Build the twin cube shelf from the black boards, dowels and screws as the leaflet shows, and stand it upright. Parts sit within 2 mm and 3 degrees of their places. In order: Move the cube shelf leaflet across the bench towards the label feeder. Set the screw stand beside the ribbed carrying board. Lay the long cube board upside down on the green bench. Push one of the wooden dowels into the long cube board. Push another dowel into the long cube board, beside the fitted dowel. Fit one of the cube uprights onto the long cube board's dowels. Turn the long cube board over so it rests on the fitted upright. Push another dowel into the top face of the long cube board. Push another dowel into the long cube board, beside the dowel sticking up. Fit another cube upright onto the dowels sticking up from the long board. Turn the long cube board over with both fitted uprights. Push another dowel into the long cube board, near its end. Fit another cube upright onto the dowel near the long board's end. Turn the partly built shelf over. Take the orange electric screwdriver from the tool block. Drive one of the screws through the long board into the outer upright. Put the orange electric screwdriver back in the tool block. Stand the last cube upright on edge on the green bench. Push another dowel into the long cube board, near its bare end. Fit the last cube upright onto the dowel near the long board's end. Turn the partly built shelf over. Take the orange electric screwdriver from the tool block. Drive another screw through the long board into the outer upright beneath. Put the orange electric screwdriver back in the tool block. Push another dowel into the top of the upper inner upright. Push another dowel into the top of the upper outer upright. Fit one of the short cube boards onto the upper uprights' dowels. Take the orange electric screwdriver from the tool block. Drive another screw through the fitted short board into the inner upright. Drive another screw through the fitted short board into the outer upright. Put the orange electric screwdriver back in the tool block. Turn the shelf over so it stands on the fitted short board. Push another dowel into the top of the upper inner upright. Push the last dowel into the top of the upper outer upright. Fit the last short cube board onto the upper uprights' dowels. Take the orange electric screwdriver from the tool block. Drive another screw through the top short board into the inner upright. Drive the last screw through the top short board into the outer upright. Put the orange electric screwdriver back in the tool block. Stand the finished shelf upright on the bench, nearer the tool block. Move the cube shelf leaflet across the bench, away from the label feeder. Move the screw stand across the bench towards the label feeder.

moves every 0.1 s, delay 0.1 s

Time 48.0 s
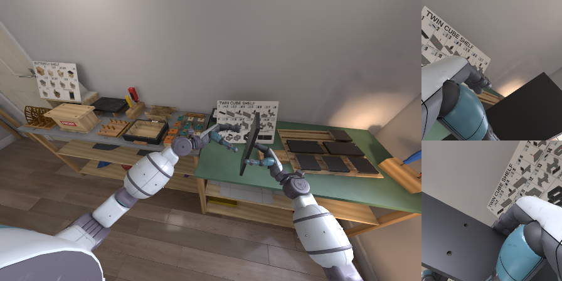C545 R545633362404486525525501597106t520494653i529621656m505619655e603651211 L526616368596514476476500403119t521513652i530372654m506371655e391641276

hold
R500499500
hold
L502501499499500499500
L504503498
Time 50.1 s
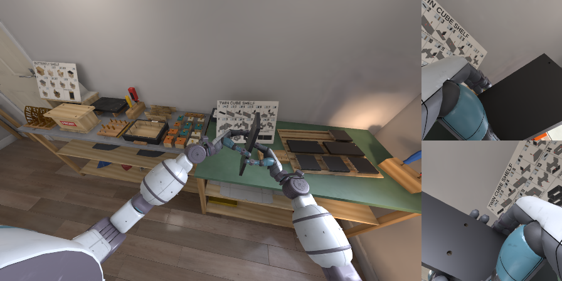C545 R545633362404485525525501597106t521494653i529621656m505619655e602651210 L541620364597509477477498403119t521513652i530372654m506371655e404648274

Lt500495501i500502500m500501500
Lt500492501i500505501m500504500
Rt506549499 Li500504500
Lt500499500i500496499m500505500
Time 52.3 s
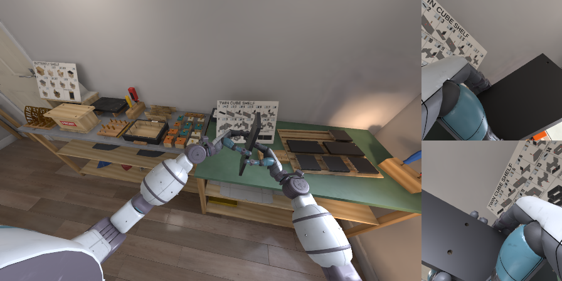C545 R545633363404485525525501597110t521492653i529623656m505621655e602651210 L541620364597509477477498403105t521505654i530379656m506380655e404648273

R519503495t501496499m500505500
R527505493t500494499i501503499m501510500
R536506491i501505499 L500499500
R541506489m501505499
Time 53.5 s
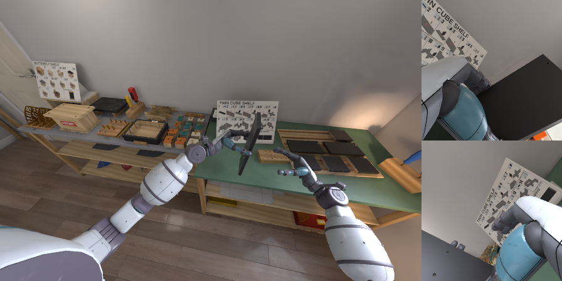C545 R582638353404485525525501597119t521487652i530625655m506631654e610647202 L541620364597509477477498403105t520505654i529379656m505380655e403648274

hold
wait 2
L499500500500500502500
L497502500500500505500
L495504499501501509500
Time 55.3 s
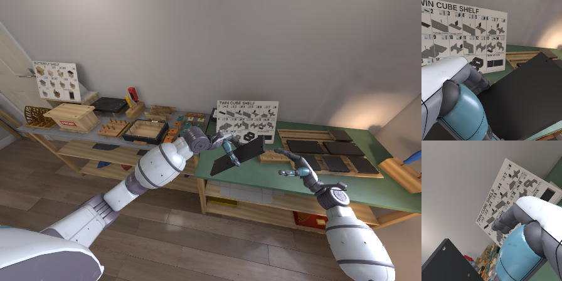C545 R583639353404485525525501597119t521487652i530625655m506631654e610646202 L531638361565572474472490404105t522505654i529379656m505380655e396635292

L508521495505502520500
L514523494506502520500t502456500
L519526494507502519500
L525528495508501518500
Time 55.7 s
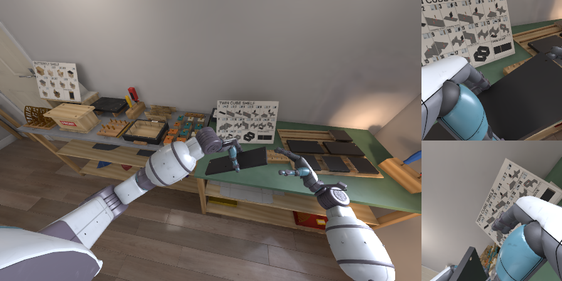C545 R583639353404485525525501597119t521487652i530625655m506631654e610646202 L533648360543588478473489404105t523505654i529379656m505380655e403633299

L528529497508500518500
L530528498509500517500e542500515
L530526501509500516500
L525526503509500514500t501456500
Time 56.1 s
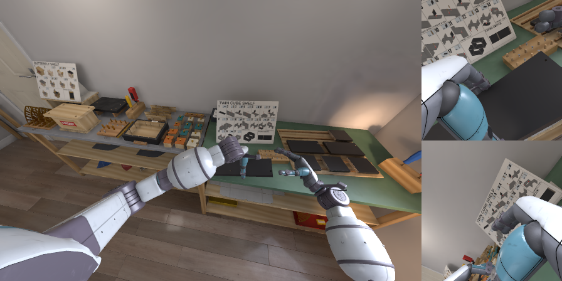C545 R583639353404485525525501597119t521487652i530625655m506631654e610646202 L544662359517598490475494403105t523505654i529379656m505380655e423634306

L520527503507500512500
L513528503505500509500
L508527502504500505500
L503524501502500502500e504503497
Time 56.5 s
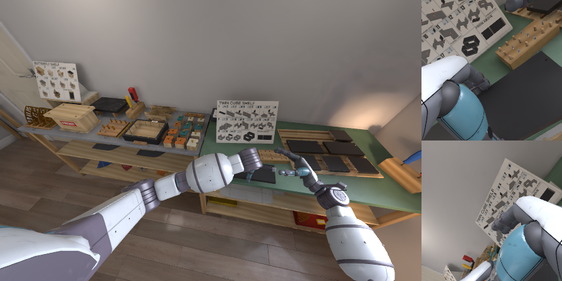C545 R583639353404485525525501597119t521487652i530625655m506631654e610647202 L551674361502600498476499403105t523505654i529379656m505380655e433636306

L500519499
L499511500t500456500i500524503
hold
L500500500
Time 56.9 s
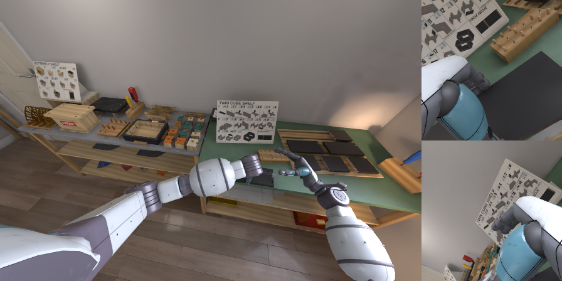C545 R583639353404485525525501597119t521487652i530625655m506631654e610647202 L552681361501600499476499403105t523505654i529379656m505380655e433637305

hold
hold
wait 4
L499498500
hold
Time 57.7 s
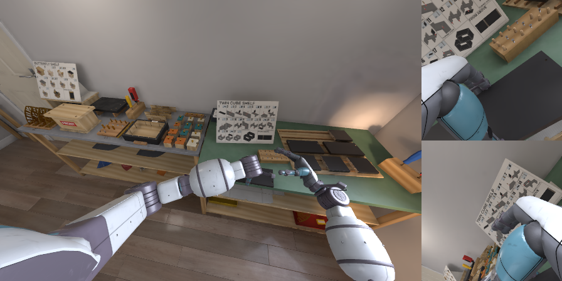C545 R583639353404485525525501597119t521487652i530625655m506631654e610647202 L552681361501600499476500403105t522505654i529379656m505380655e433637305

Lt499456500m500518499
hold
hold
hold
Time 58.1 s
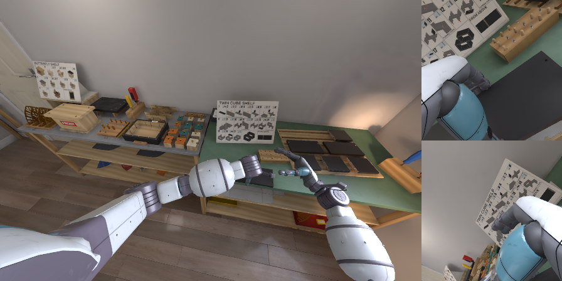C545 R583639353404485525525501597119t521487652i530625655m506631654e610647202 L551681361501600499476500403105t521505654i529379656m505380655e433637305

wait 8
L500500500500500501500
L501501500500500502500
L502504501499500503500
L502506501498500504500
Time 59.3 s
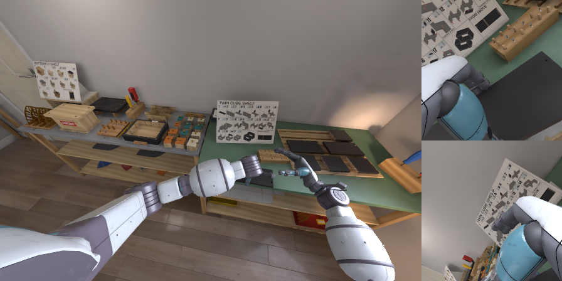C545 R583639353404485525525501597119t521487652i530625655m506631654e610647202 L551681361500600499476499403105t521505654i529379656m505380655e434637305

L502507501498499504500
L502507501499499504500
L501506501499500504500
L501505501499500503500
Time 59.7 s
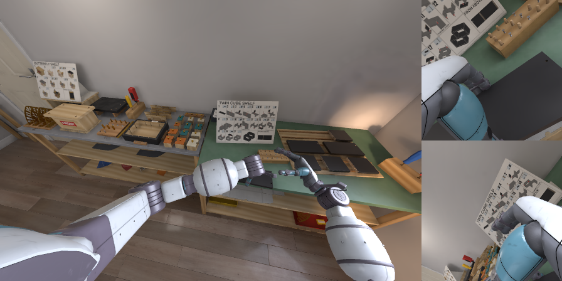C545 R583639353404485525525501597119t521487652i530625655m506631654e610647202 L552684362495600497477496403104t521505654i530379656m505380655e437636306

L500505501499500502500
hold
hold
Lt501456500
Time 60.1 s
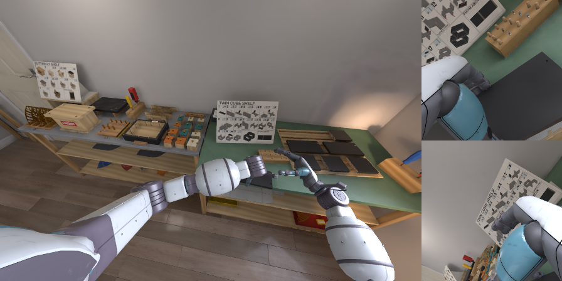C545 R583639353404485525525501597119t521487652i530625655m506631654e610647202 L552685362493600498477496403104t521505654i529380656m505381654e439636307

hold
hold
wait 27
Lt502457500i500523503m500517500
hold
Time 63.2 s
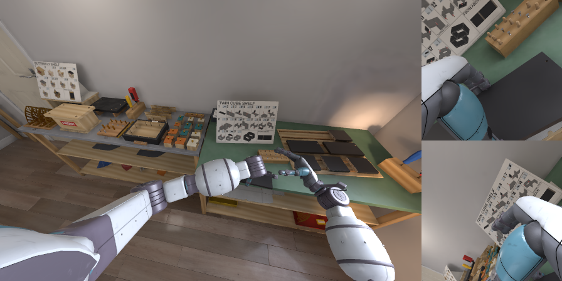C545 R583639353404485525525501597119t521487652i530625655m506631654e610647202 L552685362493600498477496403104t521505654i529380656m505381655e439636306

hold
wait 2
Rm500499500
Ri498505498m500484500
Ri495505498m500453489
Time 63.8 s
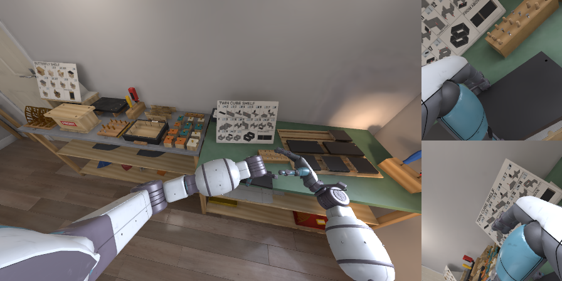C545 R583639353404485525525501597119t521487652i530625655m506631654e610647202 L552685362493600498477496403104t522505654i529379656m505381655e439636307

Ri493505498m502432461
Ri494504498m503443442
Rm503471452
hold
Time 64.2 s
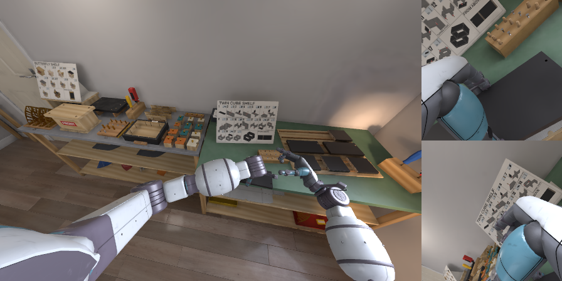C545 R583639353404485525525501597089t521487652i523629653m507562619e610647202 L552685362493600498477496403104t522505654i529379656m505381655e439636307

Rm500499492
hold
Lt499457500i500523503
hold
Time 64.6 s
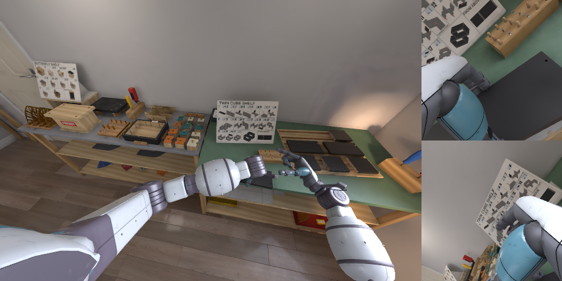C545 R583639353404485525525501597085t521487652i522629653m508555593e610647202 L552685362493600498477496403104t522505654i530379656m505381655e439636307

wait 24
Lt498457500
hold
hold
hold
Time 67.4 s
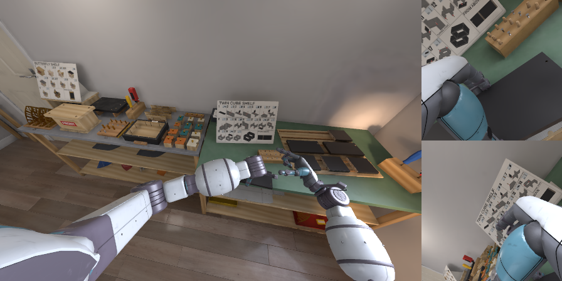C545 R583639353404485525525501597085t521487652i522629653m508555593e610647202 L552685362493600498477496403104t521505654i530379656m505381655e439636307

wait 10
Lt500458500i500522503m501518501
hold
hold
L500505501
hold
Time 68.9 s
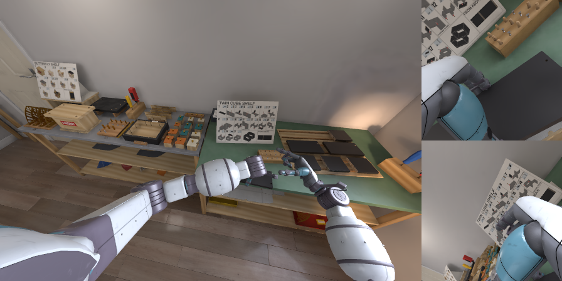C545 R583639353404485525525501597085t521487652i522629653m508555593e610647202 L552685362493600498477496403105t521505654i530379656m506381655e439636307

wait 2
Rt500502501 Lt501460501i500521503m500517500
R502502505499500499500t500509501i500497501 L500504500t500481502i500510502m500508500
R503503510498501497500t500513502i500493502 L500502500498500501500t499500500i500501500m500500501
R505503518496501493500t500514501i500490502 L500501500499500501500t500501500i500499500m500499500
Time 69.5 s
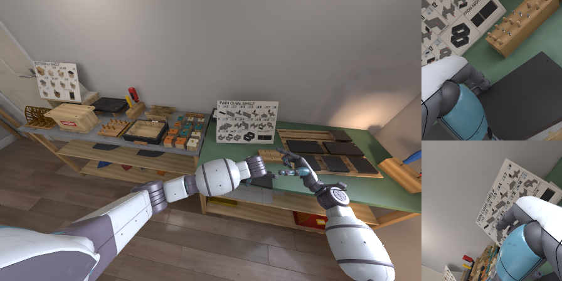C545 R583639354404486525525501597083t521489653i522629653m508555593e610646203 L552685362493600498477496403105t521505653i530379656m505381655e439636307

R507505524494502490500t500512500i500489501 L501498500
R510506530493503487500t500510500i500490500e535476521 L500495500499500500500t500499501i500499500m500499500
R510508533491503485500t500509500i500490500 L499491501t500501500i500499500m500498500
R511507535491503484500t501508496i500490500 L495485501t500505499i500498500m500494500
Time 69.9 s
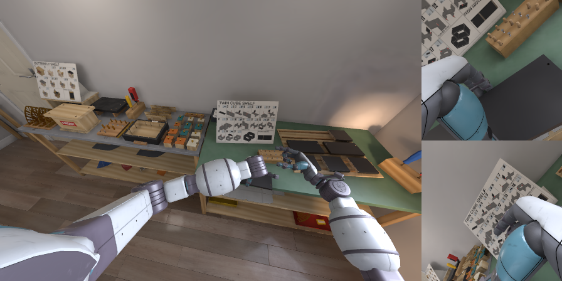C545 R586642364404502528528505596057t521507653i522614655m508555593e624637212 L552683362492600498477496403109t521508653i530378656m506379655e439636307

R511507535490504484500t502510489i500489496 L491479501500501500500t501505499i500496499m500491500e490493508
R510508533490505484500t502510485i501490491 L483474502i500494498m500493499e482491509
R510508531490505484500t501507487i501490486 L475472504500501501500t501502499m500496499e477489509
R508508529490504484500t501506489i502491484 L473472506501504502500i500497499
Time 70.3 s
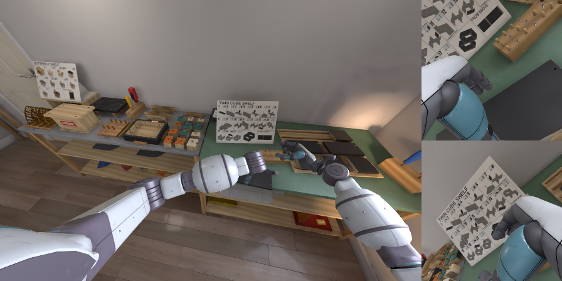C545 R591646378409526531535512593037t523520641i522599649m508555593e637623224 L547674362492600499476497403119t521512652i530373655m505371655e432633310

R506507527490504483500t500507494i502491489 L473476507503507504500
R504508524490504483500t500509496i502491494 L478482506505511506500i500498500
R503507521490505483500t500510499i501490499 L483486505506513508500
R501507518490505483500i501490500 L487488506507515509500
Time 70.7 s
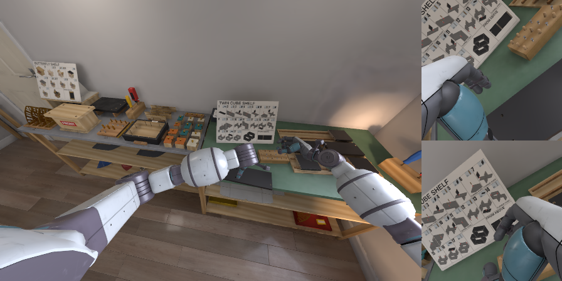C545 R593649388417547530541515590025t524527634i525589635m508555593e643614234 L538665365488599504467500405119t522513652i530371654m505370654e425629313

R499506517491505483500i501489500 L487489505507515510500
R496507515491504482500t501504500i501495500 L487490505507515510500
R494507513491504482500t500506500i500496500 L487490505507515510500
R493507511491504482500t500498499i500498499 L487489505507515510500e483479512
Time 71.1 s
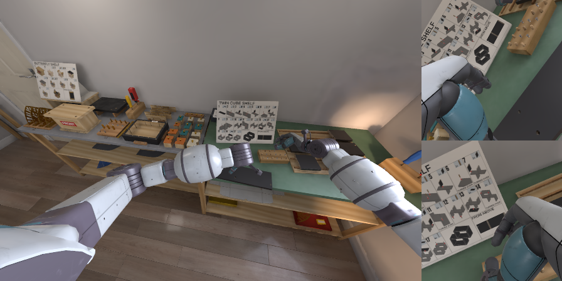C545 R593653395432568527550516585011t524535634i526577635m508555593e642611245 L532660368476595518448504415119t522513652i530371654m505370654e418622317

R491507510492504483500t501505497i502490496m500500498 L486489505507515510500
R490507509492504483500t500499500i500499500m500500501 L486489505506515510500
R489508507492504482500t500502501m500500501e486500528 L486491504506515511500
R488508507492504482500t499502501e485500529 L487491504507515511500
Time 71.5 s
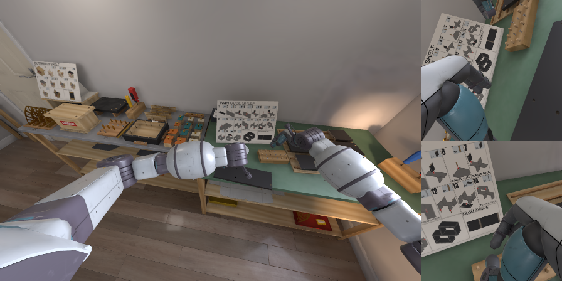C545 R592657399452585522559513580004t525539632i528571633m508555592e637611255 L526655371468589534430503428119t522513652i530371654m505370654e411614322

R488507507492504482500t500506498i501496498m500500499e482501530 L487491504507514511500
R486508506492504483500t501513494i502488494m500499496e479502531 L486491504506514511500
R486508506493504482500t500501501i500501501m500499500e478501531 L486490504507514511500
R486510505492505482500t500497502m500500501 L486492503507514511500
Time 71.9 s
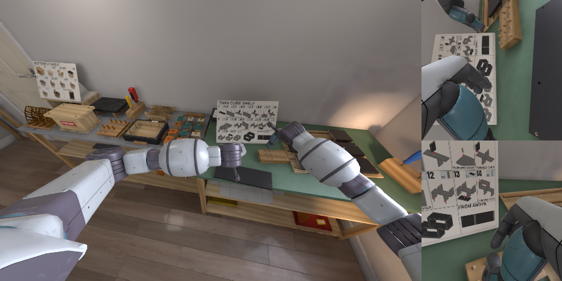C545 R588660402475596515566506575000t524544631i528570633m508554592e631611267 L521651373464579550417497445119t522513652i530371654m505370654e405606324

R487513504492504483500 L487493502507514511500
R488515504494503487500 L486492503506514511500
R491521502495502490500 L487493502506514511500
R494523501497502493500 L487494502507514511500
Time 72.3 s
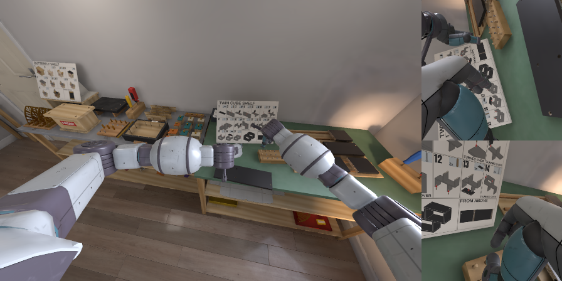C545 R585664404497600507571497570003t524541633i527575636m508554593e622612278 L515647374464567565408488462119t522513652i530371654m505370654e398599326

R497520500 L488494501507514511500e485480502
R499513500 L486494502507513512500
R500507500 L487494501507513512500
L487495500506513512500
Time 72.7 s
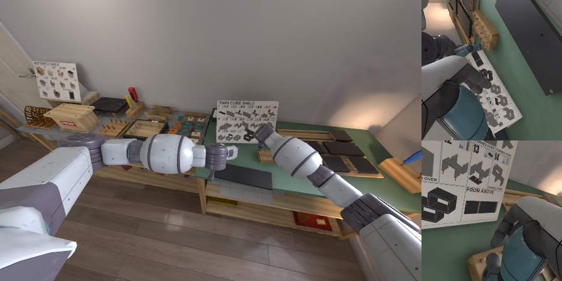C545 R583672404503600504572495569003t524541633i527575636m508554593e617615280 L510644376468553578406475478119t522513652i530371654m505370654e391591326

L487496500506514512500
L486496500507514512500
R500500499 L487498498507514512500
L487498498507513512500
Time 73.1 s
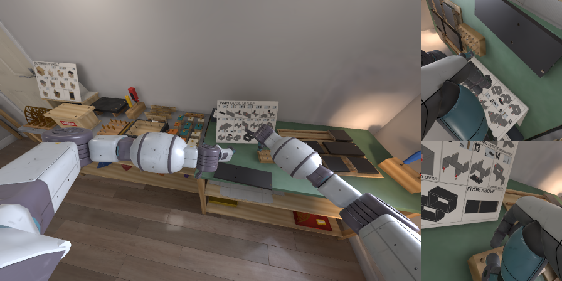C545 R583673404503600504572495569003t524541633i527575636m508554593e617615280 L504641376478539590409458496119t522513652i530371654m505370654e383583325

L487498498507513512500
L488499497507514512500
L488500496507514512500e485483496
L487501496507513511500e486484496
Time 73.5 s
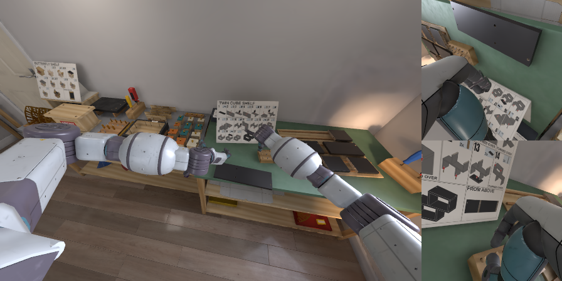C545 R583673404503600504572495569003t524541633i527575636m508554593e617615280 L500640375491526596418443507119t522513652i530371654m505370654e376577323

L488501495507513511500
L488502494507513511500
L489502494507513512500
L489503493507513512500
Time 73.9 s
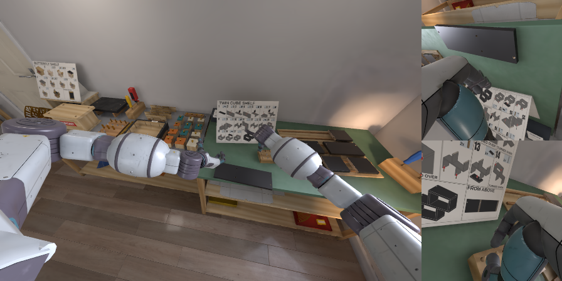C545 R583673404503600504572495569003t524541633i527575636m508554593e617615280 L496640373504517599429431514119t522513652i530371654m505370654e372573321

L489504492507514511500
L488506491507514511500
L488506490508514511500
L489506489508514511500
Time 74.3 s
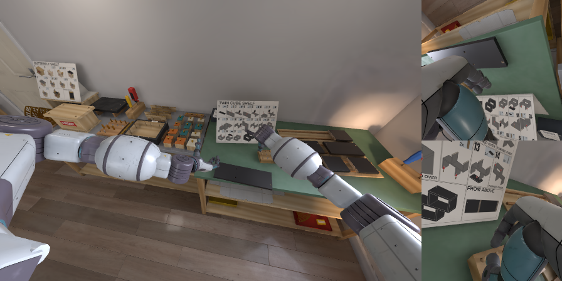C545 R583673404503600504572495569003t524541633i527575636m508554593e617615280 L492641370521508597445419519119t522513652i530371654m505370654e366569318

L489507488508514511500
L490508488508514511500e489489492
L490509486508514510500
L490509485508514510500
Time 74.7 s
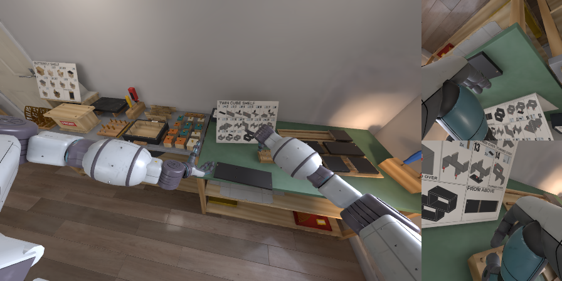C545 R583673404503600504572495569003t524541633i527575636m508554593e617615280 L489644365540502592462409518119t522513652i530371654m505370654e361565314

R500501500499500500500 L489510483507514510500
L489510483508515510500
L489510482508515510500e487497486
L490512481508515510500e485502483
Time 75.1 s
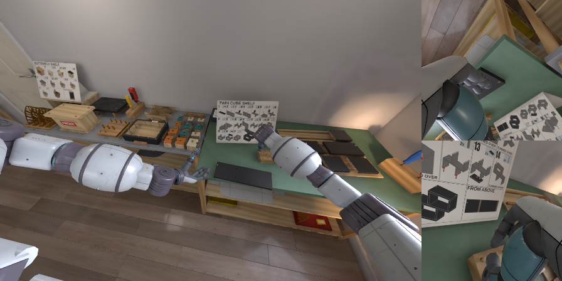C545 R584673404503600504572495569003t524541633i527575636m508554593e617615280 L485647358557499582479403513119t522513652i530371654m505370654e356563309

L491511480508515509500e484506480
L492510481508513508500e486506481
L493508483507511507500e489502485
R500500500 L494505488505509505500
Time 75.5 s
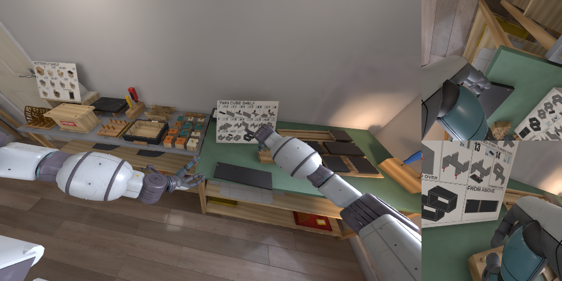C545 R583673404503600504572495569003t524541633i527575636m508554593e617615280 L482652348574499567496400504119t522513652i530371654m505370654e350564301

L497505492503506503500
hold
hold
hold
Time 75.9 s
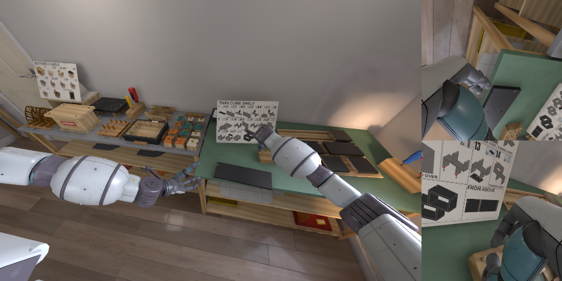C545 R583673404503600504572495569003t524541633i527575636m508554593e616615280 L481654345579500561500400500119t522513652i530371654m505370654e349564300

L499500500
hold
hold
hold
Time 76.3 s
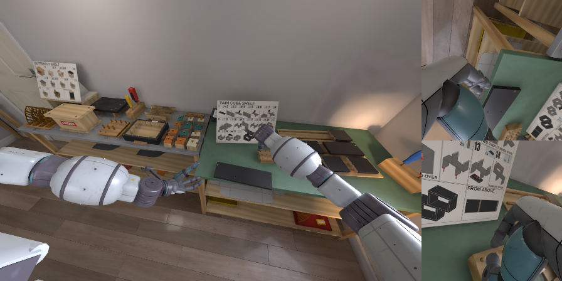C545 R583673404503600504572495569003t524541633i527575636m508554593e617615280 L481654346579500562500400500119t522513652i530371654m505370654e348564299

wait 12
R500503500
R500506500
R500511500500500499500
R500513500
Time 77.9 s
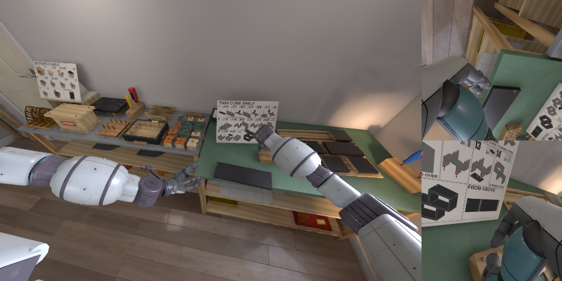C545 R583674404503600504572495569003t524541633i527575636m508554593e616615280 L481654346579500562500400500119t522513652i530371654m505370654e348564299

R500514500e499503499
R500513500e500502499
R500511500
R499508500
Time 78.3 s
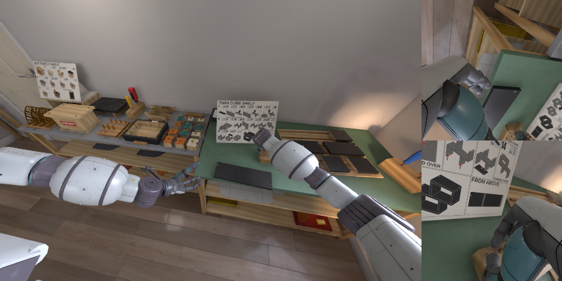C545 R584679404504600504572495569003t524541633i527575636m508554593e615616280 L481654345579500562500400500119t522513652i530371654m505370654e348564299

hold
R500502500
hold
hold
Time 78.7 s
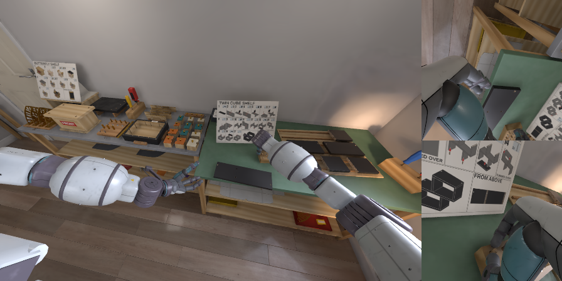C545 R583682404504600504572494569003t524541633i527575636m508554593e615617280 L481654345579500562500400500119t522513652i530371654m505370654e348564299

hold
hold
Rt500504500i500497500
Rt500506500i500495500
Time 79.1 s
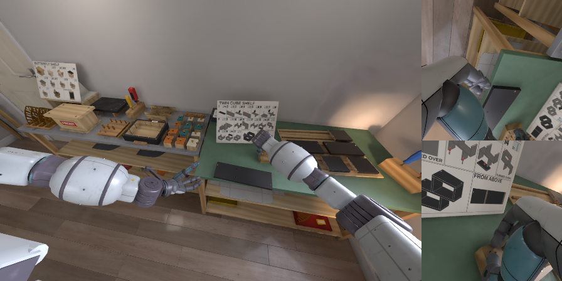C545 R583682404504600504572494569003t524541633i527575636m508554593e615617280 L481654345579500562500400500119t522513652i530371654m505370654e348564299

hold
Rt500504500i501495500
Rt500499499i500499499
Rt500501498i500497498m500500498
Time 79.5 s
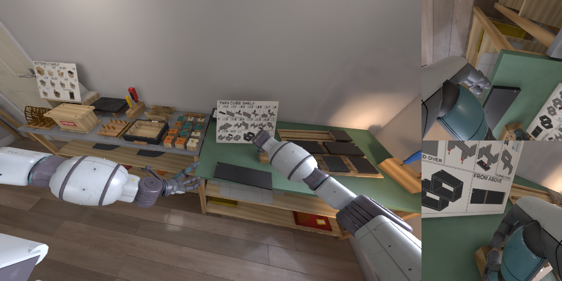C545 R584682404504600504572494569000t524546633i527571636m508554593e615617280 L481654345579500562500400500119t522513652i530371654m505370654e348564299

Rt501504497i501495497m500499496
R500500500t501505498
Rt501506498m500500496
Rm500500496
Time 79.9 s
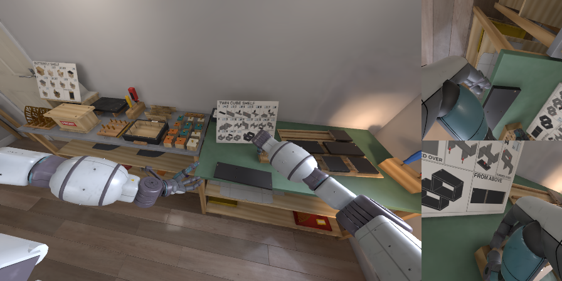C545 R583682404504600504572495569000t524546632i528569635m508554589e615617280 L481654345579500562500400500119t522513652i530371654m505370654e348564299

Ri501495498m500500496
Rm500500496
Rm500500496
hold
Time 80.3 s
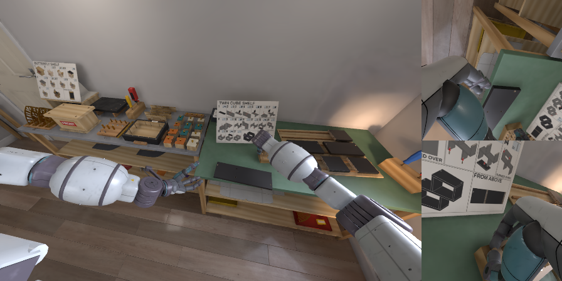C545 R584682404504600504572494569000t524546632i528569635m508554585e615617280 L481654345579500562500400500119t522513652i530371654m505370654e348564299

Rm500500496
R500499500
R500497500
R500494500m500502499
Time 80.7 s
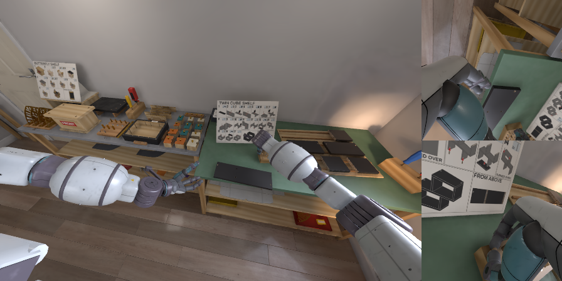C545 R584682404504600504572494569000t524546632i528569635m508554580e615617280 L480654345579500562500400500119t522513652i530371654m505370654e348564299

R500491500
R500488500
R500486500
R498483499500499500500
